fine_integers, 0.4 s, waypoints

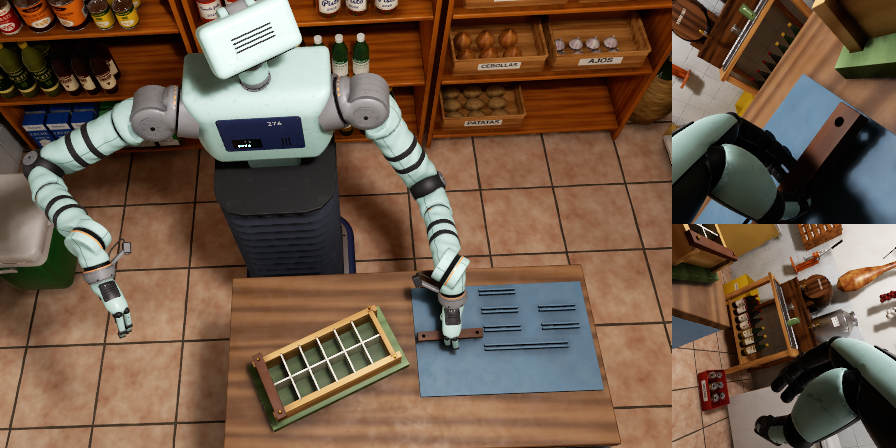R 475 -320 203, 39 -16 -91, 79 56 24, 24, tips 13 21 105, 18 57 105, 3 57 105. L 484 414 40, 0 12 -99, -100 1 0, 18, tips 13 -22 104, 18 -52 105, 3 -52 105. Base. Camera 910 188 1487, -45 -2 -89, 4 100 -4
47519,-32028,20274,13012,23772,674,2384,1250,2093,10457,1781,5740,10503,348,5735,10544,48382,41351,3997,-21455,21664,1294,1801,1304,-2152,10416,1794,-5240,10499,305,-5185,10543,0,0,0

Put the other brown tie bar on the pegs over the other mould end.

47510,-32054,20268,13015,23772,684,2395,1248,2044,10454,1784,5735,10504,350,5737,10541,48379,41315,7125,-21450,21673,1307,324,1354,-2996,10230,1773,-4872,10366,320,-4801,10377,2,-18,-1
